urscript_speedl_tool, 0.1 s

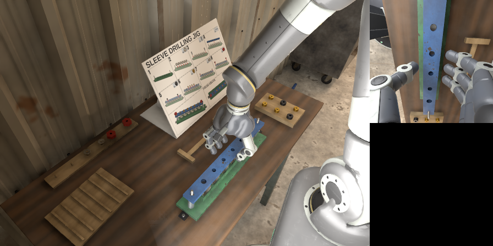R 149 708 575, 0 100 0, -77 0 64, 52, tips 0 -39 176, 30 36 178, 0 36 178, -30 36 178. Base. Camera 816, 1 72 70, 100 -2 0

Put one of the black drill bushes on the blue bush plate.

speedl(in_tool([0.000, 0.000, 0.000, 0.00, 0.00, 0.00]), a=5)
rq_move(162)
set_thumb([0.000, -0.031, 0.011])
set_index([0.000, 0.055, 0.011])
set_middle([0.000, 0.035, 0.011])
set_ring([0.000, 0.055, 0.011])
set_base([0.000, 0.000, 0.00])
